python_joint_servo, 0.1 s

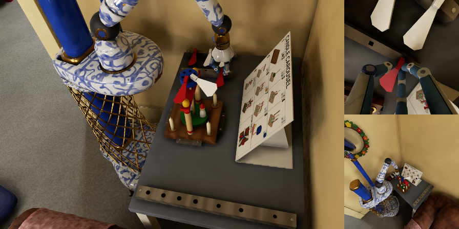R joints -27 44 6 110 4 24 11, 421 253 830, -2 10 -100, 96 29 0, 10, tips 0 -21 147, 6 4 147, -9 5 147. Torso joints 578. Base. Camera 839 -630 1694, -43 49 -75, 84 52 -14
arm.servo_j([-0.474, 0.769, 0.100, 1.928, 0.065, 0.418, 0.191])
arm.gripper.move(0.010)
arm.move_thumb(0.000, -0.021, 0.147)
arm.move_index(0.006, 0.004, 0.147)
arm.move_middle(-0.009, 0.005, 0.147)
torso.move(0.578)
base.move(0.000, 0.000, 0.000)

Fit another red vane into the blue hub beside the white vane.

arm.gripper.move(0.000)
arm.move_thumb(0.000, -0.018, 0.146)
arm.move_index(0.002, 0.001, 0.145)
arm.move_middle(-0.004, 0.002, 0.145)
